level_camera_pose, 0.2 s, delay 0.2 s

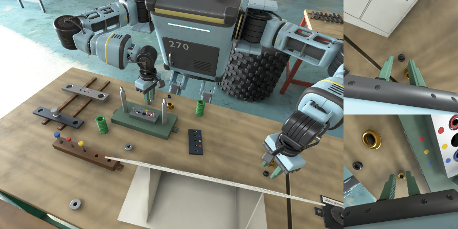R -79 590 680, 0 100 0, -58 0 -81, 25. L 347 579 332, 0 100 0, -30 0 95, 35. Base. Camera 617, 3 71 71, 100 -4 0
R480647420500600500442500419025 L587645333500600500470500595035 B500500500

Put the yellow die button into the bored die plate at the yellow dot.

R480647420500600500442500419009
